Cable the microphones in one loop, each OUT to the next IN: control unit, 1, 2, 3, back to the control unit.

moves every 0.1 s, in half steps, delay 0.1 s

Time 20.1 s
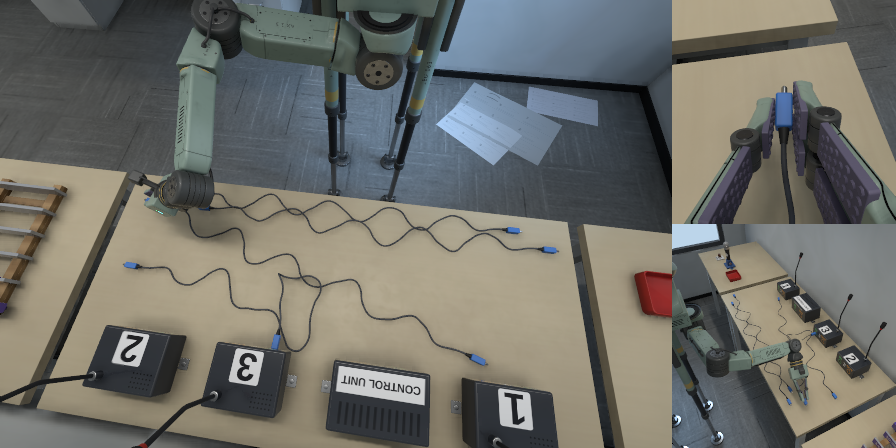C568 R381668334425563521528500596013e434609408

R597472447502466499500
R601478445502466499500
R601484445500466500500
R602488444500466500500
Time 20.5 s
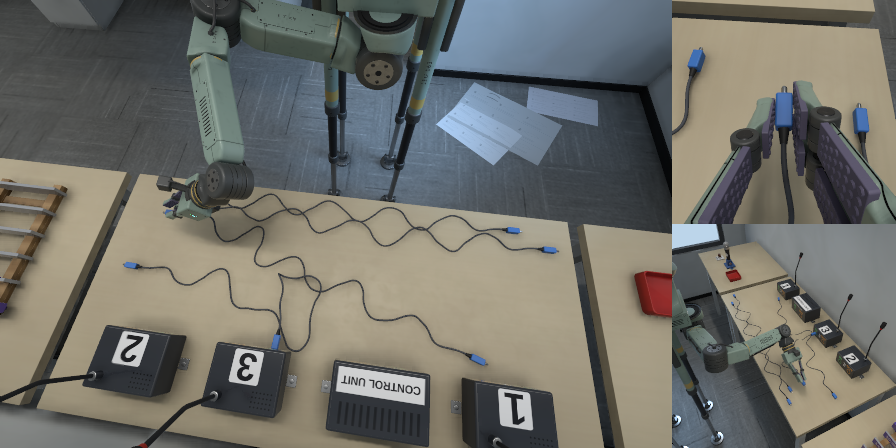C568 R401662323422562503504500600013e436603408

R601492445500466500500
R602494444499466498500
R604498443499466498500
R604498443500466500500e506492457
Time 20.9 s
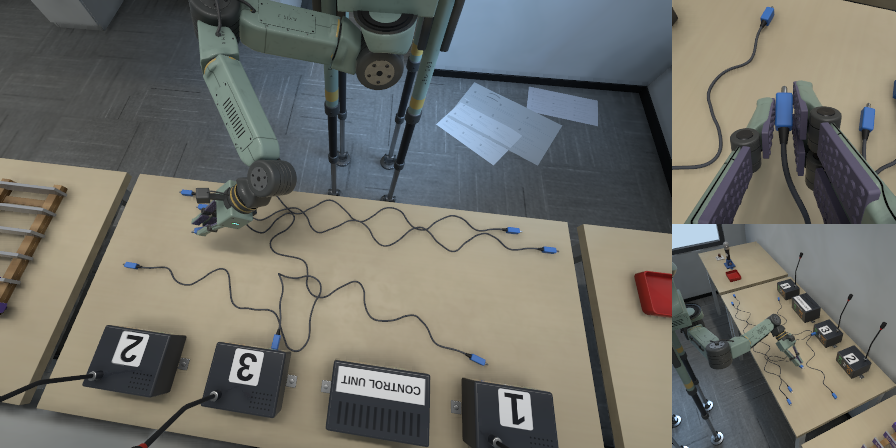C568 R422660312424562484480500598013e437601404

R602502444502466499500e509492453
R604504443502466499500
R602506444500466500500
R601506445499466498500
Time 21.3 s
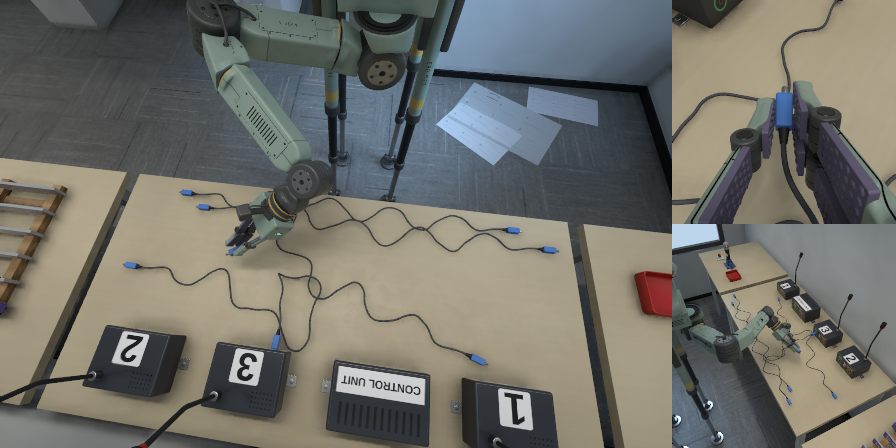C568 R444661300429563467457499590013e438600394

R603508445499466498500
R603510445500466500500
R605514444500464500500e519508436
R603516445500464500500e519506440
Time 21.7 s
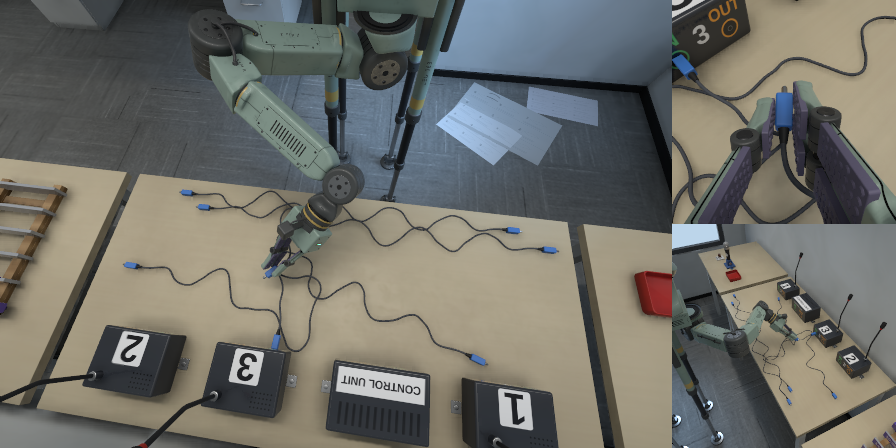C568 R465662288439562451436499577013e440602382

R605518444499464498500e521510439
R603520445499466498500
R596520448500466500500
R592524451500466500500
